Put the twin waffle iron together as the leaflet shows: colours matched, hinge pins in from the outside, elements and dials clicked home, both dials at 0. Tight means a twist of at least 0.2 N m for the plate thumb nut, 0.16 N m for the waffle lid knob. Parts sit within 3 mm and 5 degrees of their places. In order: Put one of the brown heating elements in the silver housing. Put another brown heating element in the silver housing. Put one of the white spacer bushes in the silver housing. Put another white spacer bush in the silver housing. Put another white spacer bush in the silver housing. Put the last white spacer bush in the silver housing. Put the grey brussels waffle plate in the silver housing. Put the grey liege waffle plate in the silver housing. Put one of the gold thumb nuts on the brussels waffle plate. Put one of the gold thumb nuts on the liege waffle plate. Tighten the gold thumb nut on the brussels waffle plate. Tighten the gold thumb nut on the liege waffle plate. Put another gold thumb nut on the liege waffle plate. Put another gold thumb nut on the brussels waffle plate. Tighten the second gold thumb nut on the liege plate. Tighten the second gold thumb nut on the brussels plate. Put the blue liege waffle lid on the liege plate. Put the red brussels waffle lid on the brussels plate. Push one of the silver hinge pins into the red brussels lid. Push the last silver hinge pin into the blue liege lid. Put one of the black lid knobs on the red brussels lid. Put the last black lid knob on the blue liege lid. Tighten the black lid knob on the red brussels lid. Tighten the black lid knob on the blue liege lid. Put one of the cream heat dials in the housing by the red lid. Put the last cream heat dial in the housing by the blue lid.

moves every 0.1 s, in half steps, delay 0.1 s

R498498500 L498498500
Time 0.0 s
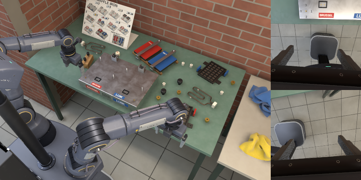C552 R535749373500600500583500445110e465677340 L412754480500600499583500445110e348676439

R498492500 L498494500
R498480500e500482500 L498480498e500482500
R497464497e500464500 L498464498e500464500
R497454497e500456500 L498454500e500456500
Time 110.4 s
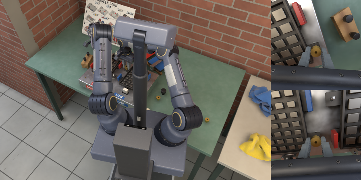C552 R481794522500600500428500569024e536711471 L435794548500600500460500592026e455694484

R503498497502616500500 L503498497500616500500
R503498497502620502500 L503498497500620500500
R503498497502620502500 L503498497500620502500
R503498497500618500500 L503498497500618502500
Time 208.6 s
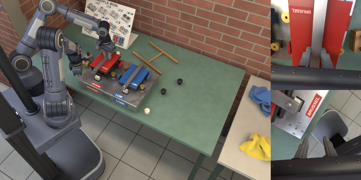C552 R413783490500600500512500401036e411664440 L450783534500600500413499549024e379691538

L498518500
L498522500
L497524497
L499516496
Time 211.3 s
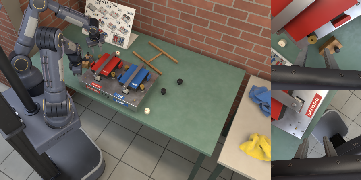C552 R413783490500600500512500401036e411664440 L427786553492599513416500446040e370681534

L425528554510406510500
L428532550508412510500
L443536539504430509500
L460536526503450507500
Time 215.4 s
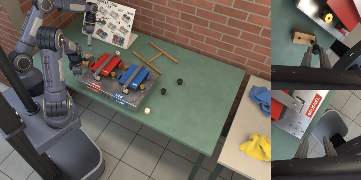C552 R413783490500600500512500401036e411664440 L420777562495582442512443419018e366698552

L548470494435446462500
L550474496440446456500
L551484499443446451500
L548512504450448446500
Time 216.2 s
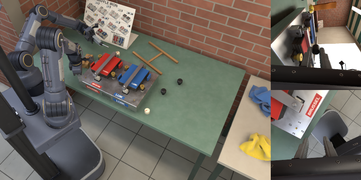C552 R413783490500600500512500401036e411664440 L437783563571505430492401485018e349731570

L499568494
L499536496
L498512498
hold
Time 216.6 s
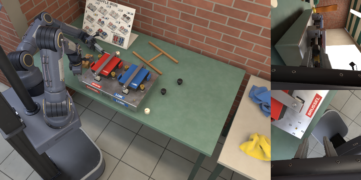C552 R413783490500600500512500401036e411664440 L437796563571505430492401485018e350738571

hold
L517496489500500498500
L530496484
L535496481500502500500
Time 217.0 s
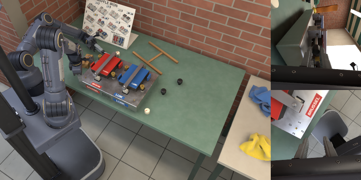C552 R413783490500600500512500401036e411664440 L440796562571504430491402485018e352739570

L528498482
L517498487
hold
hold
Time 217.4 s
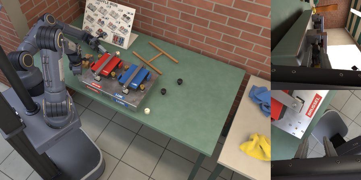C552 R413783490500600500512500401036e411664440 L445796559571505430491402485018e355739570

hold
L510498492
L522498484
L531498480
L529498480
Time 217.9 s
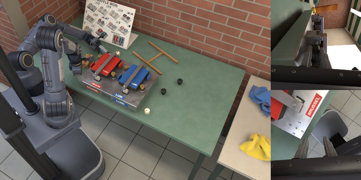C552 R413783490500600500512500401036e411664440 L448796558571505430491402485018e358740569

L528498482
L526498483
L515498489
hold
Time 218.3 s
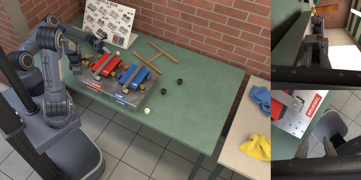C552 R413783490500600500512500401036e411664440 L453796555571505429491401485018e360740568

hold
hold
L508498493500498500510
hold
hold
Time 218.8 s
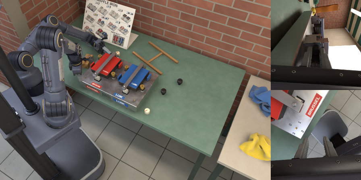C552 R413783490500600500512500401036e411664440 L453796555571504430491401485018e360740568

hold
hold
hold
L504496493
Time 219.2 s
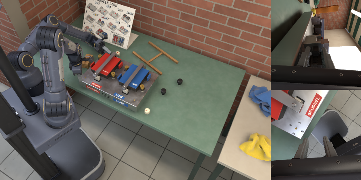C552 R413783490500600500512500401036e411664440 L453796555572505430492401485028e360740568

hold
hold
R497504524500498500506 L481496504
R493512554500496500500 L457494519502502500500
R490518586500494500500 L432486541514494513500
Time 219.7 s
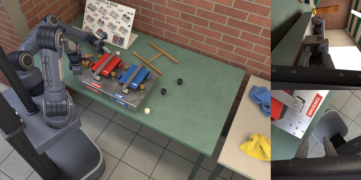C552 R413784494500600500513500401039e410666445 L451795556571505430492402485028e358739569

R486520603500492500500 L420476550529488529500
R487522610502492500500 L413472555539482545500
R486524614502492500500 L409476560547478557500
R488524612502492500500 L409480560548478563500
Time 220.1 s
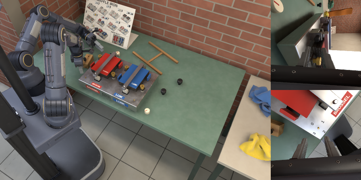C552 R410788517500600500518500402042e408676463 L433791567573538443520409464028e346710564

R488524614502492500500 L407482562547478567500
R488524614502492500500 L402480565544478571500
R487522608502492500500 L400478567542476572500
R490518584502494500500 L401476563536476571500
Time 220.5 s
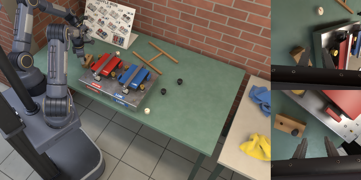C552 R407794541500600499524499403042e406692479 L413788581548584474565446447028e349685547

R493512560502496500500 L406474558532478568500
R497506532 L420476548526482559500
L442480535519486545500e551494470
L468488516509492526500
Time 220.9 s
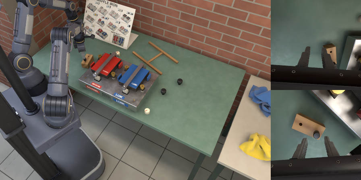C552 R406797553500600499527500404042e406699484 L394783593508600497587492452028e358679537

hold
L498498500
R498498498 L500500498
hold
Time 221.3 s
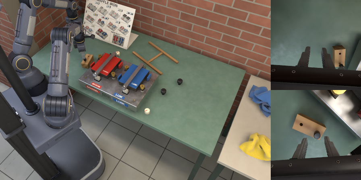C552 R406797553500600500527500404042e406699484 L391782594501600500589499454028e360679537

hold
hold
R500498498 L501500494
hold
hold
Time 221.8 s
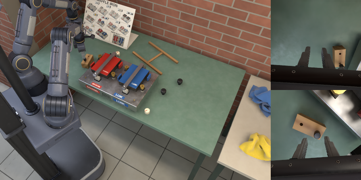C552 R406796553500600500527500404042e406699484 L392783594500600500589499454028e360679537

R501498496
hold
R501506496
R502520492500500498500
R502530490
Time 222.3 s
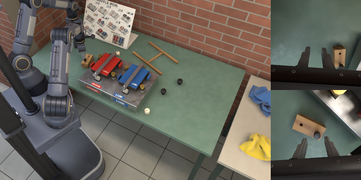C552 R406799552500600500527500404042e406699485 L392783594500600500589499454028e360679537

R501530494
R503520497
R501510496
hold
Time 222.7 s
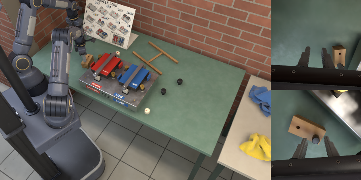C552 R407803552500600500527500404042e406701486 L392783594500600500589499454028e360679537

hold
R500498498500500500460
R500498498500500500460
R500498498500500500460
hold
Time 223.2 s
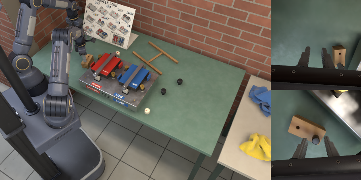C552 R407803552500600500527500404038e406702486 L392783594500600500589499454028e360679537

R498498498500500500462
hold
hold
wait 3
R501466496
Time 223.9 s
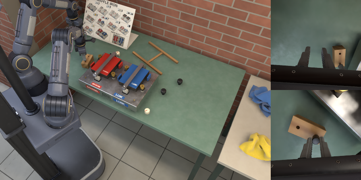C552 R406803552500600500527500404018e406702486 L392783594500600500589499454028e360679537

R501432496
R498418498
R498420498
R501416496
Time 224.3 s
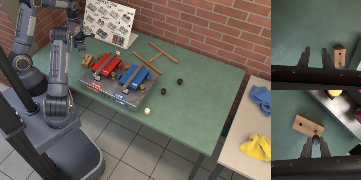C552 R406790552500600500527500404018e406694481 L392783594500600500589499454028e360679537

R508414491
R526412475500498500500
R548414455500496500500
R573430434500494500500
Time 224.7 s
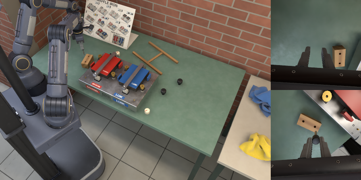C552 R410772549500600500528500404018e409684473 L392783594500600500589499454028e360679537

R586460422500492500500
R593478418500492500500
R596490416498492500500
R596494416498492500500
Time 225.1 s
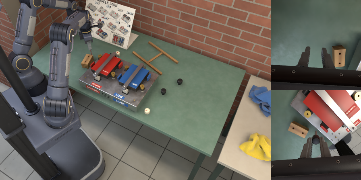C552 R429764533500600501533500406018e419675459 L392783594500600500589499454028e360679537

R596496416500490500500
R594496416500492500500
R596496416500492500500
R596494416500492500500
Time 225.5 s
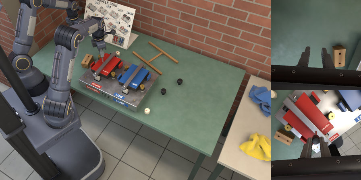C552 R450763515500600500539500408018e429670445 L392783594500600500589499454028e360679537

R594496416498492500500
R596496414498492498500
R593496418500492498500
R593496418500492500500
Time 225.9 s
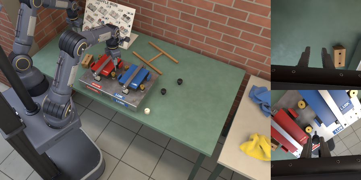C552 R471762498500600500545500411018e436669434 L392783594500600500589499454028e360679537

R593498418500492500500
R593502418500492500500
R588508421498492500500
R566516438498494498500
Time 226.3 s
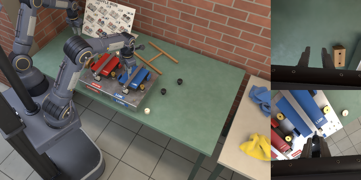C552 R491763480500600500551501414018e443671428 L392782594500600500589499454028e360679537

R545522461500496498500
R521516480
hold
hold
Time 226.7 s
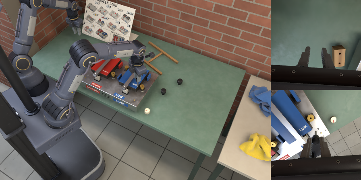C552 R500766473500600500553500415018e446672427 L392782594500600500589500454028e360679537

hold
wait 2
R498500500
R498500502
hold
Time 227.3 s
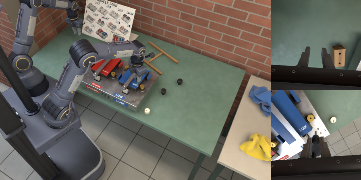C552 R499767473500600500553500415018e446672427 L392782594500600500589500454028e360679537

hold
hold
B501498502
B505490507
B510480513
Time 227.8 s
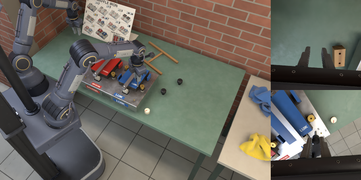C552 R500766474500600500553500415018e448672427 L392783594501600500589499454028e361679536

B514470519
B519461525
B523453531
B526448534
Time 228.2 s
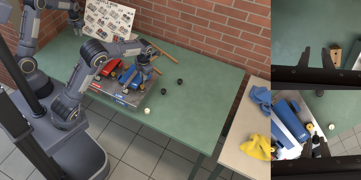C552 R512766477500600500558500419018e466673427 L397782590501600500592499460028e371680530

B528444536
B530441539
B530441540
B529442538
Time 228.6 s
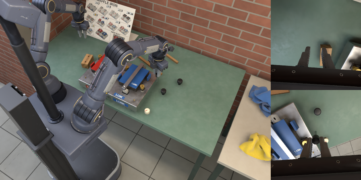C552 R533767485500600500567500426018e492672430 L405782584500600500595499470028e386680521

B527446535
B524453531
B521459527
B516467522
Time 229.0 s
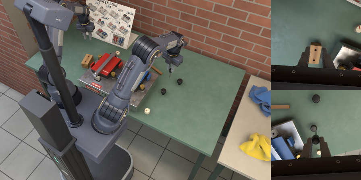C552 R551767494500600500574500433018e515672435 L414782579500600500598500480028e400679515

B511477515
B506488508
hold
hold
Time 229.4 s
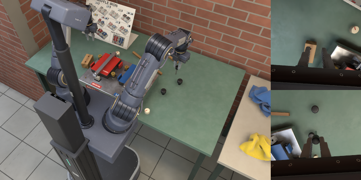C552 R558767498500600500577500436018e521672437 L418782577500600500599500484028e405679514

hold
hold
hold
hold
